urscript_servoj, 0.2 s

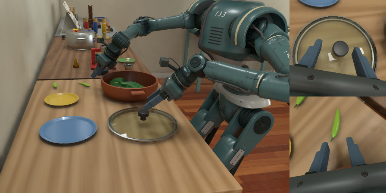R joints 75 34 -86 96 -138 92 99, 564 -199 67, 47 -34 -81, -59 -80 -1, 35. L joints 31 73 -48 139 -143 54 45, 420 209 95, 66 -30 -69, -42 -91 0, 60. Torso joints 391. Base. Camera 662 1028 466, -24 -89 -38, -97 24 5
servoj([1.3053, 0.5924, -1.5003, 1.6819, -2.4117, 1.6044, 1.7352]) # right
rq_move(174) # right
servoj([0.5387, 1.2760, -0.8451, 2.4198, -2.4911, 0.9377, 0.7904]) # left
rq_move(116) # left
set_torso([0.391])
set_base([0.000, 0.000, 0.0000])

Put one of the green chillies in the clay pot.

servoj([1.3001, 0.5913, -1.4939, 1.6028, -2.3975, 1.5467, 1.6800]) # right
servoj([0.5400, 1.2738, -0.8457, 2.4190, -2.4910, 0.9402, 0.7894]) # left
